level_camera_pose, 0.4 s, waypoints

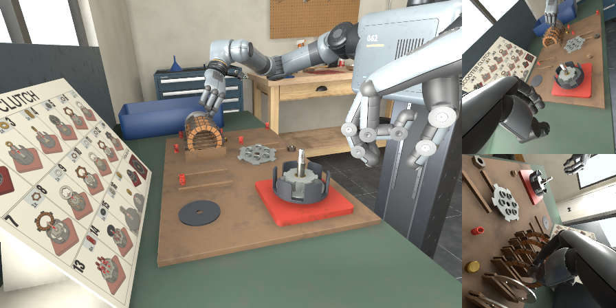R -86 192 795, -49 87 -10, 20 0 -98, 0, tips 25 39 124, 24 54 124, 6 35 76, -12 33 68. L 182 125 282, 1 100 -1, 82 -1 -57, 26, tips 16 -26 124, 25 -68 125, 6 -68 125, -13 -40 66. Base. Camera 310, -2 38 92, 100 6 0
R478548449451587490520500402000t500500500i500500500m500500500r500500500 L545531320501600499582499443026t500500500i500500500m500500500r500500500 B500500500

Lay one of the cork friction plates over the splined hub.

R481542449452587490520500402000t502519493i499486494 L545531321501600499582499443026r500500499
